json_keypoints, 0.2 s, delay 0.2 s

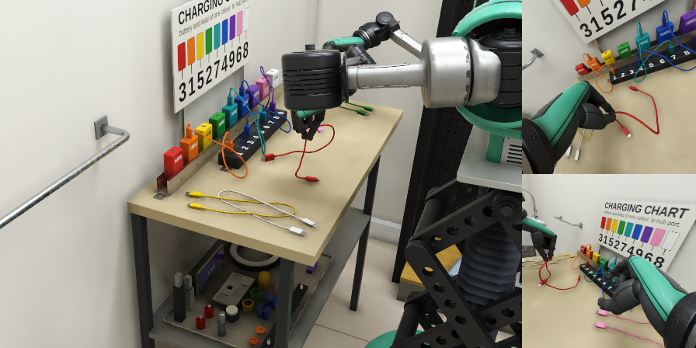R 456 -304 162, 7 62 -78, 79 45 42, 27, tips 15 18 125, 15 76 126, 7 44 74, -10 40 66, -22 39 59. L 418 -36 118, 3 -14 -99, -96 -29 1, 0, tips 14 -40 125, 17 -51 126, 7 -45 63, -10 -43 56, -22 -42 51. Base. Camera 17 1188 744, 33 -80 -50, -91 -40 4
{"right": {"points": [447.8, -377.8, 255.8, 437.5, -314.1, 151.9, 474.3, -293.1, 171.7], "thumb": [14.8, 17.8, 124.6], "index": [14.9, 75.5, 125.7], "middle": [6.5, 43.7, 74.1], "ring": [-9.8, 40.0, 65.9], "little": [-21.6, 39.4, 59.3]}, "left": {"points": [414.4, -19.3, 236.4, 408.5, -38.5, 117.7, 427.6, -32.8, 117.5], "thumb": [14.5, -40.1, 125.0], "index": [16.6, -51.3, 125.6], "middle": [6.6, -45.3, 62.5], "ring": [-9.9, -43.1, 56.1], "little": [-21.9, -41.8, 50.9]}, "base": [0.0, 0.0, 0.000]}

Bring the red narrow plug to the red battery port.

{"right": {"points": [448.1, -377.4, 255.9, 437.7, -313.8, 151.9, 474.7, -292.7, 171.8], "thumb": [14.9, 17.5, 124.4], "index": [14.8, 76.2, 125.2], "middle": [6.2, 42.9, 73.4], "ring": [-9.9, 39.9, 65.9], "little": [-21.0, 38.9, 58.8]}, "left": {"points": [424.0, 9.0, 209.4, 417.6, -9.8, 90.6, 437.0, -5.0, 90.5], "thumb": [17.1, -59.3, 117.5], "index": [20.6, -32.9, 118.0], "middle": [6.6, -44.6, 62.7], "ring": [-10.0, -43.4, 56.0], "little": [-21.5, -41.8, 50.8]}, "base": [0.0, 0.1, 0.000]}
